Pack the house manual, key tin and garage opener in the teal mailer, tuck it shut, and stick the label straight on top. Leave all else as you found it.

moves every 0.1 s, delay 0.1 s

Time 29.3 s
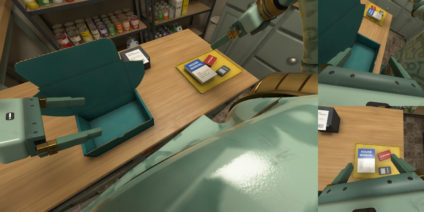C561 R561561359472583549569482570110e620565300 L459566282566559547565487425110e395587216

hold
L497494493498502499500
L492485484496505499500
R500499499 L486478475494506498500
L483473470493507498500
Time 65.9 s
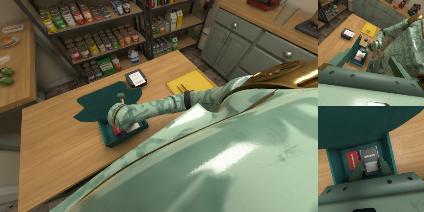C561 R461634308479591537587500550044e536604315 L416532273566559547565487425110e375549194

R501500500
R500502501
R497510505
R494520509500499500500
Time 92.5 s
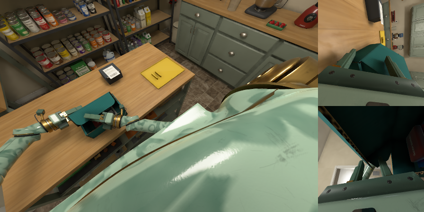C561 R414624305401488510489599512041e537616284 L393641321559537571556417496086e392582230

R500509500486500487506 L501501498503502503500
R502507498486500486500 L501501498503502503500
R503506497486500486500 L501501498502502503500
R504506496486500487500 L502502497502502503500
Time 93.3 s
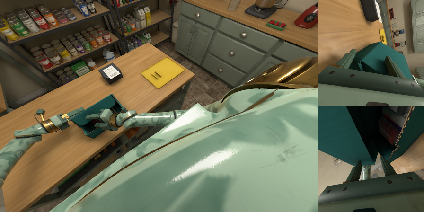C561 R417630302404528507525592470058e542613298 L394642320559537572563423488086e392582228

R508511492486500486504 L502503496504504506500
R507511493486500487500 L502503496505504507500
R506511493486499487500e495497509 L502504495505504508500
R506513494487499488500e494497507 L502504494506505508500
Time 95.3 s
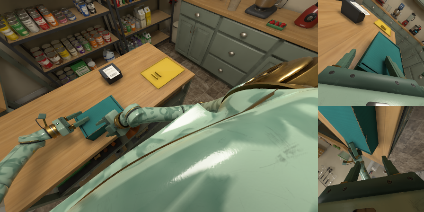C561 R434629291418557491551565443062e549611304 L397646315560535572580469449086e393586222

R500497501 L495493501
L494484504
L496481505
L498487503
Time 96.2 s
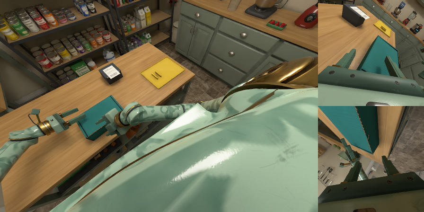C561 R434628292418557491551564443062e549611305 L395639317559538571580471448086e389581219

L489470489
L491475491
L495485495
hold
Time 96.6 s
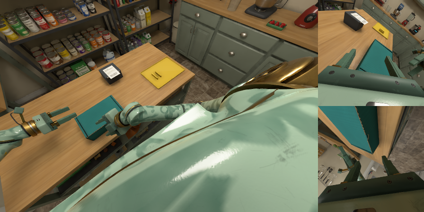C561 R434628292418557491551564443062e549611305 L390628313559538571581471449086e384577213

hold
hold
B500500504
B500498516
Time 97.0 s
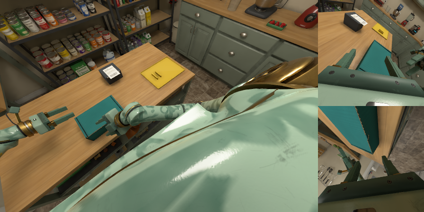C561 R434628292418557491551564443062e549611305 L390627313559538571581471449086e384576213

B500496532
B501494547
B502493558
B502492565
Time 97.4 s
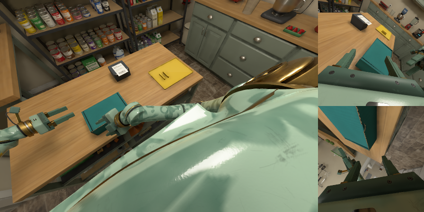C561 R434628292418557491551564443062e551611304 L390627313559538571581471449086e383576215

B502492566
B501492562
B501493553
B501495538
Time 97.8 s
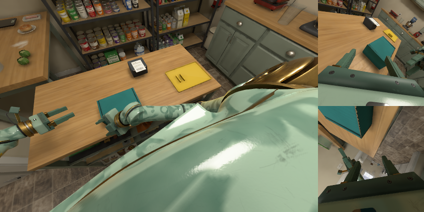C561 R434628292418557491551564443062e551611304 L390627313559538571581471449086e383576215

B501497522
R500500500
hold
hold
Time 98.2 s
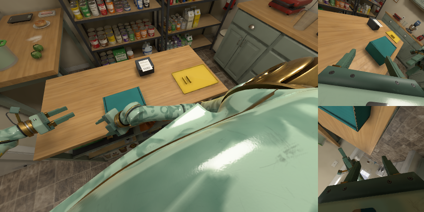C561 R434628292418557491551564443062e549611305 L390627313559537571581471449086e384576213

R507500516502502501482 B500500500
R514500533504504502500
R520500544506505502500
R522500550507505502500
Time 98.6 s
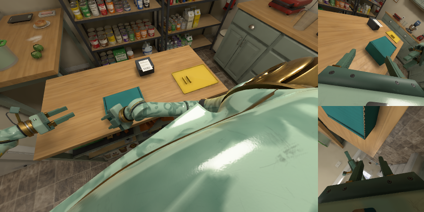C561 R439628304417556499547569444044e556608309 L390627313559538571581471449086e384576213

R523499551507506503500
R524499552507507503500
R526500551508507503500
R527500551508508503500
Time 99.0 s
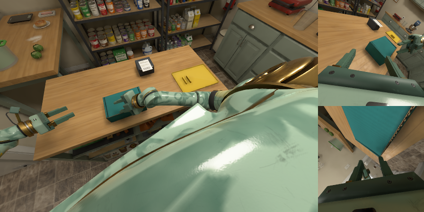C561 R450628327415551513539576448044e569602316 L390627313559538571581471449086e384576213

R528500550508509503500e524491500
R529501550509509502500e523492498
R530502549508509502500e521493497
R531502549508510502500e518494495
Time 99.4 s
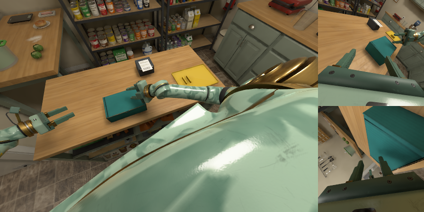C561 R463628348416546529529584454044e579598316 L390627313559538571581471449086e384576213

R531503549509511502500
R531505548509511502500
R531509547509511501500
R531511547509512501500
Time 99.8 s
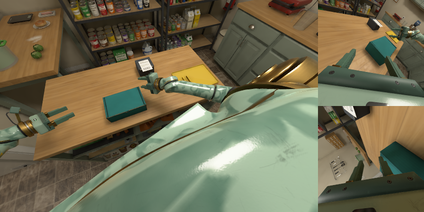C561 R476631370421539548520590461044e584597313 L390627313559538571581471449086e384576213

R529512548509513501500
R525514547508513500500
R518513541507512500500
R511510531505510500500
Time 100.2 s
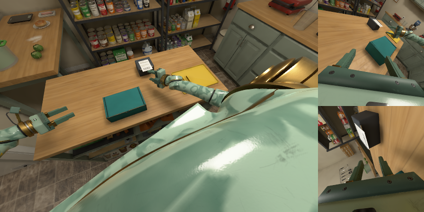C561 R487636390431531565513594470044e579602309 L390627313559538571581471449086e384576213

R505506516503506500500
R501502504
hold
hold
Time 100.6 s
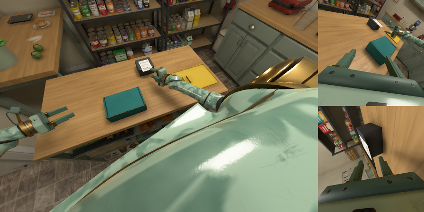C561 R489638394434529569512595471044e576605307 L390627313559538571581471449086e384576213

hold
hold
R499499500
hold
hold
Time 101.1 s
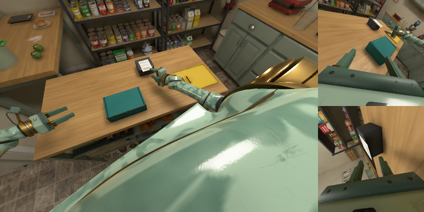C561 R488637394434529570512595471044e575605307 L390627313559538571581471449086e384576213

R500500500
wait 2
R499501504504500502490
R498502508509500504500
R497504510512500505500
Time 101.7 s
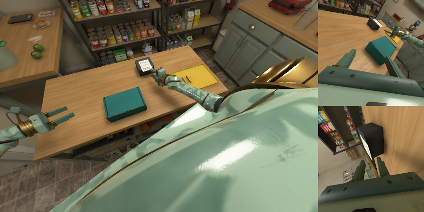C561 R488638396434525571510596475034e574606307 L390627313559538571581471449086e384576213

R496505510513500505500
R494505511510500504500
R491503513507500503500
R489501514
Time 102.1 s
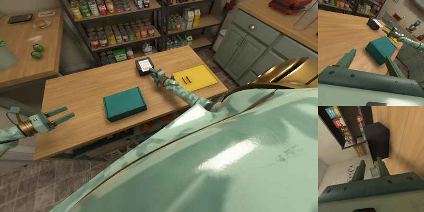C561 R486640401432509573504600492034e562610303 L390627313559538571581471449086e384576213

R489501512
R493500507500500500500
hold
hold
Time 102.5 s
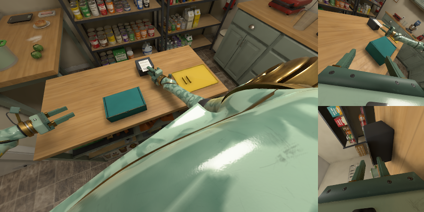C561 R482640405432506573503600494034e555609308 L390627313559538571581471449086e384576213

R501500499500500500466
hold
hold
hold
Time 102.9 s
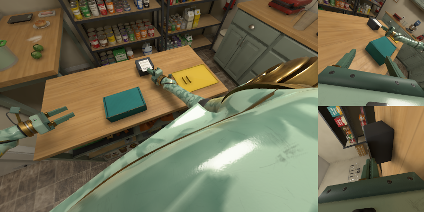C561 R482640405432506573503600494000e555609308 L390627313559538571581471449086e384576213

hold
hold
R502489498 L501487493500504504460
R503478495 L502473487501507508460
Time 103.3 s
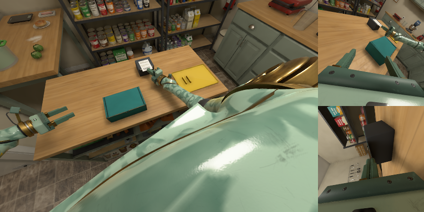C561 R482639405432506573503600494000e556610307 L390625312560539570580473447068e383574211

R504471492 L503465484500509511460
R502470491499499499500 L506462486499509513460
R493470487496496496500 L510464494497508515469
R485470480492493493500 L514470504495505516500
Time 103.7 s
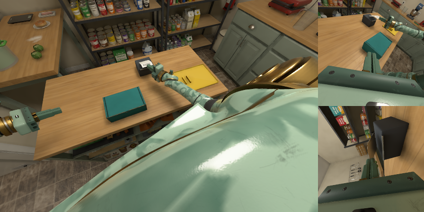C561 R482626401431510571506599491000e567607308 L392610307559551562577487437000e377562205

R480474469490494491500e528478523 L519478516494500516500
R476478461490497489500 L524485526495497515500
R474482456492500489500 L527494533495494512500
R474487453494502491500 L529501538496492508500
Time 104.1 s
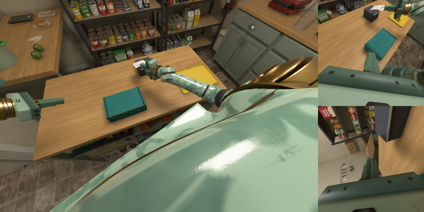C561 R472616385431531566521595478000e573602314 L402603318544567559580500441000e376553214

R475493452496504494500 L530506538496491505500
R476497451499505496500 L531510537495491504500
R478501451501506499500 L531513534495491503500
R480505450503506501500 L534516532494491503500
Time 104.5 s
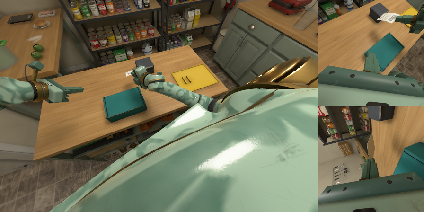C561 R463615366437537568526593474000e565609306 L414606332533573560586502450000e379551227

R483509450505505504500 L536517528493491502500
R486511450506503507500 L539519525493491502500
R488515450507501509500e499507454 L540519521493492503500
R490518452507499510500e503503459 L540518517493492503500
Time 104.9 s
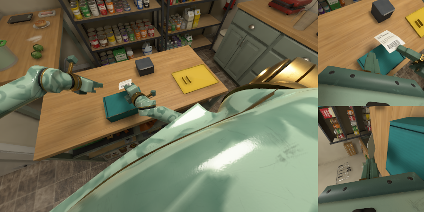C561 R455620342439525575516597480000e557617280 L432614346522580555592501462000e392552250

R492517459506497510500e505500467 L534516512493493502500
R494513468505497508500e505499479 L526512508495495501500
R497507482503498504500e503499491 L513506503497498501500
Re501500498 L504502501
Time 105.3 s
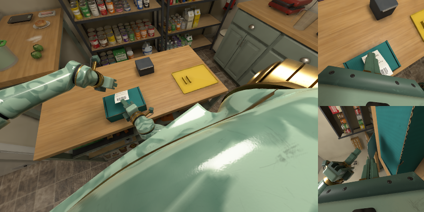C561 R453626328435514574506599487000e558617270 L443619349517585550595500468000e400553259

L500500500
hold
R500499500
hold
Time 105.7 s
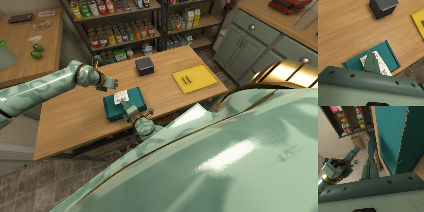C561 R453626328434513574505599487000e559617269 L444620350517585550595500468000e401553260

R500503500 L500504500
R500509501500499500500 L501512500
R500512502 L502518500
R500514502 L502520500
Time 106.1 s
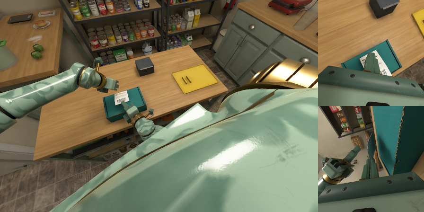C561 R452629328434513574506599487000e559617270 L444623350517585550595500468000e402554260

R500514501 L501519500
R500514500500499500500 L501517500
R500513500 L501515500
R501513501 L501515500
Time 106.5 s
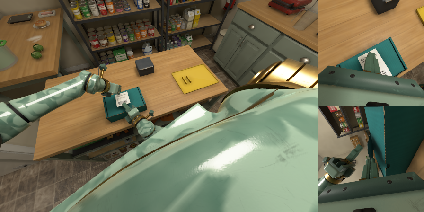C561 R452635329433513573506599488000e559617271 L445631350517585550595500468000e404560261

R500510501 L501515500
R500504500 L501513500
L500511499
L500511499
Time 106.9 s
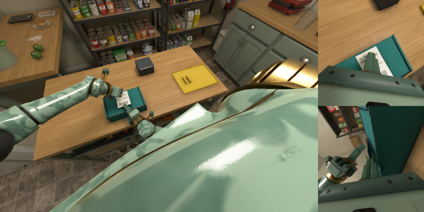C561 R452638329433513573506599487000e558617272 L445638350517585550595500468000e407564261

L500511500
L500510500
L500507500
L500505499
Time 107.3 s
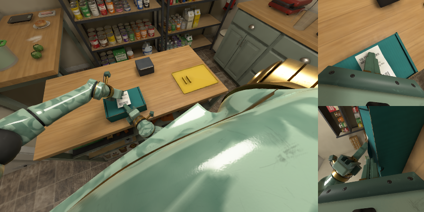C561 R452638329433513573506599487000e558617272 L445641350517585550595500468000e408566261

hold
hold
R500496500
R500492500500500500514
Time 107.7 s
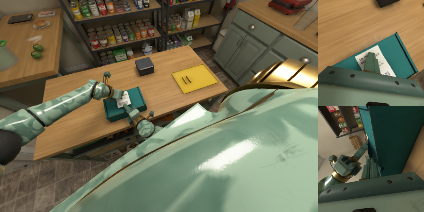C561 R452638329433513573506599487000e558617272 L445641350517585551595500468000e408567261

R500493499 L500505500
hold
hold
R501500499
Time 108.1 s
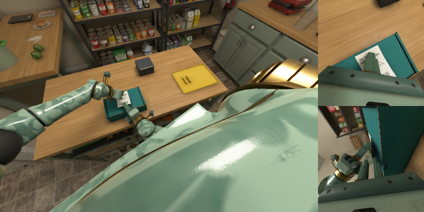C561 R452636329433513573505599487014e558617272 L445641350517585551595500468000e408567261

R505499489
R510498479
R516495475
R523493479
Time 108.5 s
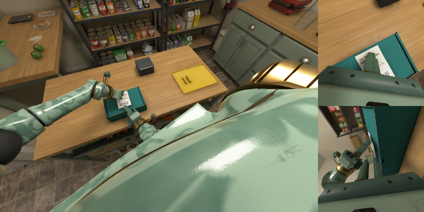C561 R455635323433513573506599487014e561616269 L445641350517585550595500468000e408567261

R535489494
R545485509 L501504499
R549484517 L503497493
R549484519500500501540 L506490485
